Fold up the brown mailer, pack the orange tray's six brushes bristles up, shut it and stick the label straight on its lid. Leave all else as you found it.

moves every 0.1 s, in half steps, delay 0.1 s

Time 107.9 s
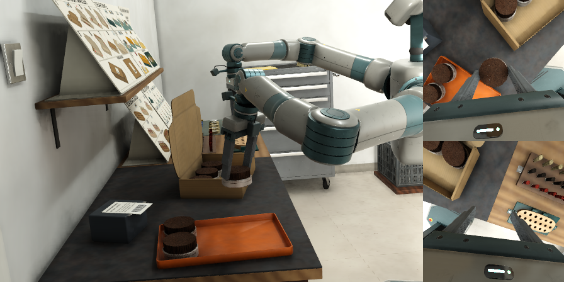C513 R520590717501600500479500598100e598528750 L510599580480596519571501570079e553556490

L510494642502510501500e430490611
L507496643502508501500
L505496642500508500500
L507498643500508500500
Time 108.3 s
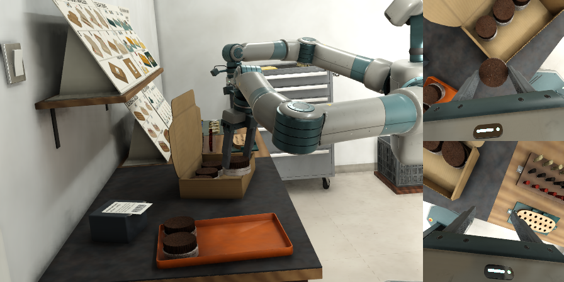C513 R520590717501600500479500598100e598528750 L511599604482596520575501567079e541554510

L506498640502510501500
L506498640502508501500
L506498640502508501500
L508498641502508501500e476490636
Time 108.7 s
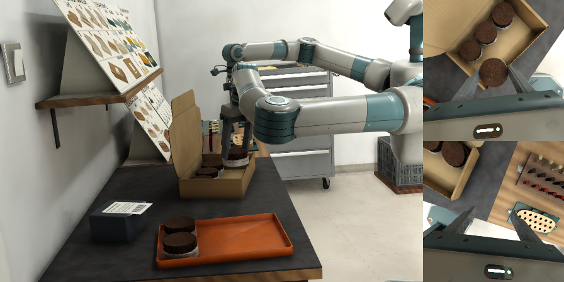C513 R520590718501600500479500598100e598528750 L511599629483596521578500563079e533553533

L506496640502510501500
L506496640501510503500
L506498636501508503500
L510506618
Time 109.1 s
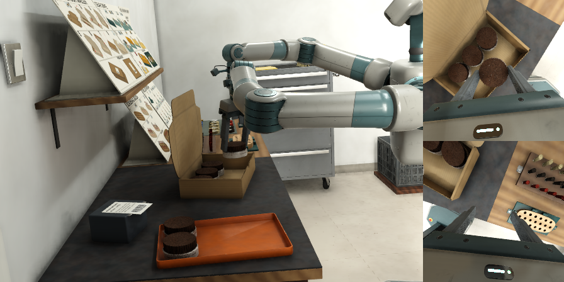C513 R520590718501600500479500598100e598527751 L512599650484596521581500559079e531552550

L510518592502502501500
L508536552
L504552521
L501568503e498542499
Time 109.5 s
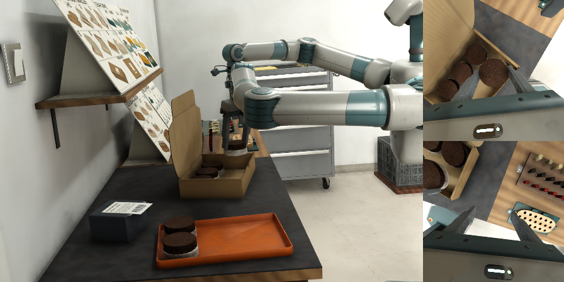C513 R520590718501600500479500598100e598528751 L513603665484596521582501558079e531553567

L501576498e499542493
L502574496
L502566496
L501544498
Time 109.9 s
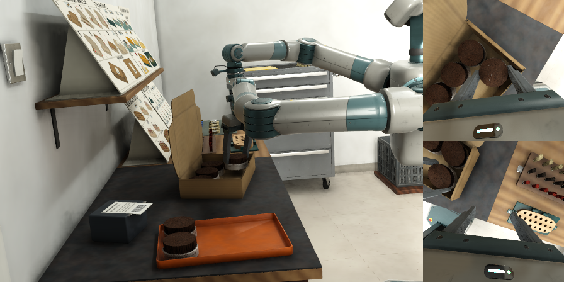C513 R520590718501600500479500598100e598528750 L513616666484596522582500558079e531560567

L502528496502500501510
hold
hold
L503500499
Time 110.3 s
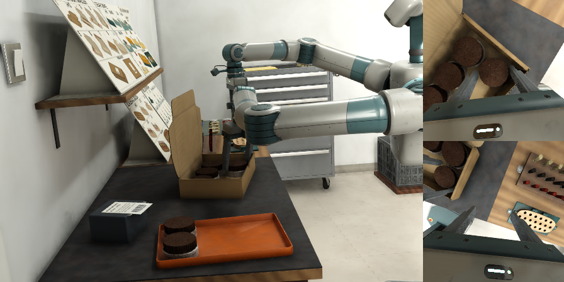C513 R520590718501600500479500598100e598528750 L513621665484596523582500558089e531564566

hold
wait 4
L500498496
L501498494
hold
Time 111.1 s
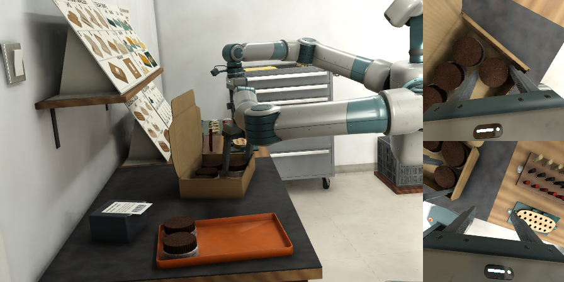C513 R520590718501600500479500598100e598528750 L513622666484596523582500557089e531564566

hold
hold
L500458496
L497420488
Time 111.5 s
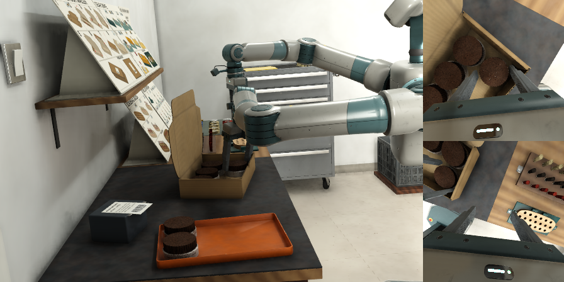C513 R520590718501600500479500598100e598528750 L513621665484596522582500558089e531564565

L488402467500498500500
L479420443500496500500
L467450416500492500500
L459474395500490500500e498488414
